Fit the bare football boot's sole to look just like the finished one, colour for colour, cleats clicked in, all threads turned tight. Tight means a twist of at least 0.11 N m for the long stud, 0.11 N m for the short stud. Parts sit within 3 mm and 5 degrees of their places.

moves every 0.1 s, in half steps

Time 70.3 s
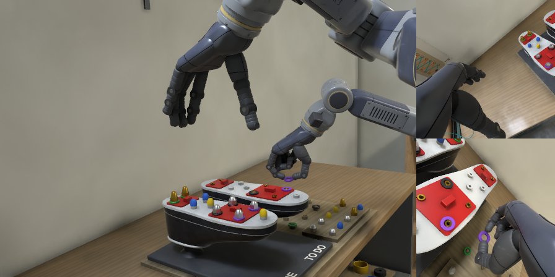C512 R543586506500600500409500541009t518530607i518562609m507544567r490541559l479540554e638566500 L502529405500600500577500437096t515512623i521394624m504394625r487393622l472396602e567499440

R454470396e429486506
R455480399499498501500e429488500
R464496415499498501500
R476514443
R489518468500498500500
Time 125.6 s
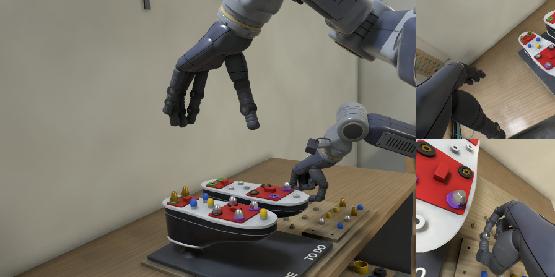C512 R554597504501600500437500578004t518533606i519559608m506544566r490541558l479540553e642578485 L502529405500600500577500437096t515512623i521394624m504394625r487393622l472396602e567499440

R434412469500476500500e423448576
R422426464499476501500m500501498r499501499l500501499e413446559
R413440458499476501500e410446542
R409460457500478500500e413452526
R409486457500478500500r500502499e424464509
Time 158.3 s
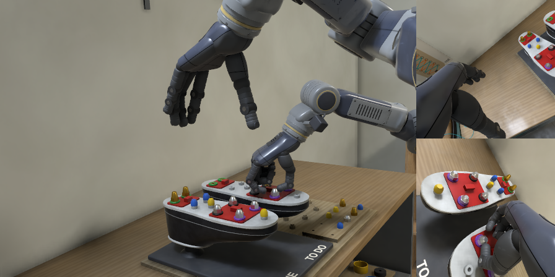C512 R530585479500600500400500498012t514528607i518565608m507544574r490540566l479539559e625560504 L503529406500600499577500436096t515512623i521394624m504394625r487393622l472396602e567499440

R529500472t507502499e520506499
R522500520t502501499
R506500549
R485500543
R471500514
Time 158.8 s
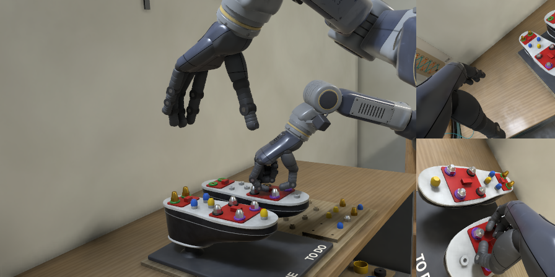C512 R531585484500600500400500499010t518529606i518565608m507544574r490540566l479539559e629560505 L502529405500600500577500437096t515512623i521394624m504394625r487393622l472396602e567499440

R479498470
R496496445
R518498448
R527500473t505502499
R522500520e527500506
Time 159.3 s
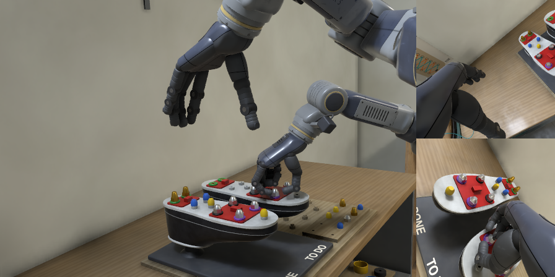C512 R533585477500600500400500498010t518529606i518565608m507544574r490540566l479539559e627561503 L502529404500600500577500437096t515512623i521394624m504394625r487393622l472396602e567499440

R506500549e520488513
R486500542
R472500513
R479500470
R496498445
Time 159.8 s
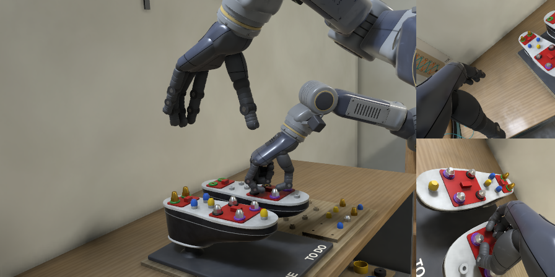C512 R530585482500600501400500499012t513527607i518565608m507544574r490540566l479539559e626559505 L502529405500600499577500437096t515512623i521394624m504394625r487393622l472396602e567499440

R516498450t503501500
R527500476t504502499
R524500522t501501500
R508498551
R485498540
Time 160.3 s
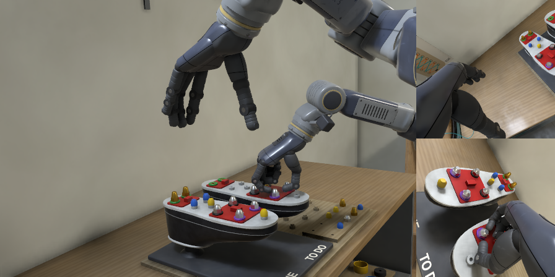C512 R533585483500600500400500499011t518529607i518566608m507544574r490540566l479539559e629561504 L502529404500600500577500437096t515512623i521394624m504394625r487393622l472396602e567499440

R471500511t499500500
R478500471e472492501
R495498446e481500497
R516498450e503508494
R529500475t506502499
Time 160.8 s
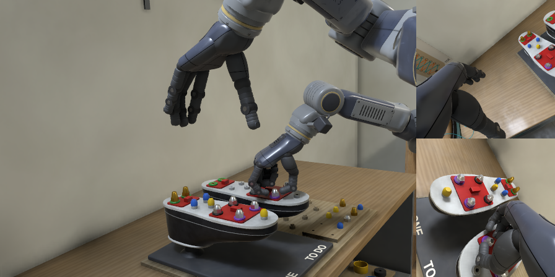C512 R532585477500600500400500498011t517528607i518565608m507544574r490540566l479539559e626560504 L503529405500600500577500437096t515512623i521394624m504394625r487393622l472396602e567499440

R524500522t502501499
R506500549
R485500543
R471500520
R479500473
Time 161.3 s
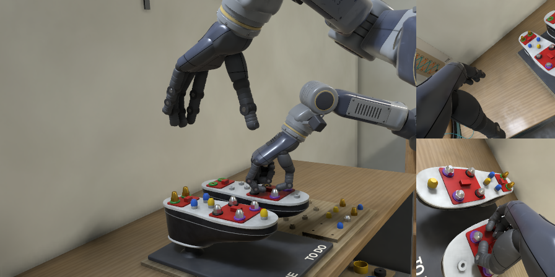C512 R529586484500600500400500499011t517528606i518565608m507544574r490540566l479539559e627559505 L502529405500600500577500437096t515512623i521394624m504394625r487393622l472396602e567499440

R495496446
R508498453
R513498471t507501499
R508498500t506502499
R504500517t501501500e509494508
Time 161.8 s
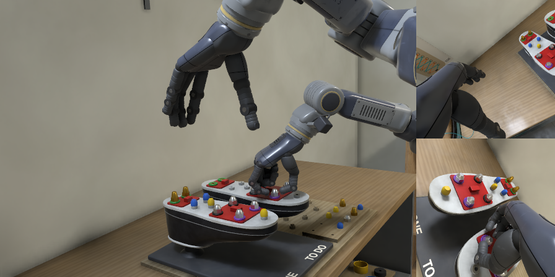C512 R531585479500600500400500498010t519529606i518565608m507544574r490540566l479539559e626560504 L502529404500600500577500437096t515512623i521394624m504394625r487393622l472396602e567499440

R502500515t499500500
hold
hold
hold
hold
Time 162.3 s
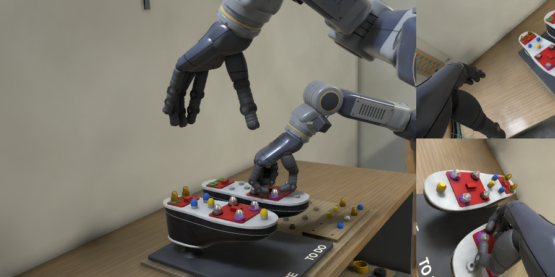C512 R531585481500600500400500499011t517529606i518565608m507544574r490540566l479539559e627559505 L502529405500600500577500437096t515512623i521394624m504394625r487393622l472396602e567499440

hold
R500502497500458500500
R498504496500416500500
R499502499500402500500
R500500497500406500500
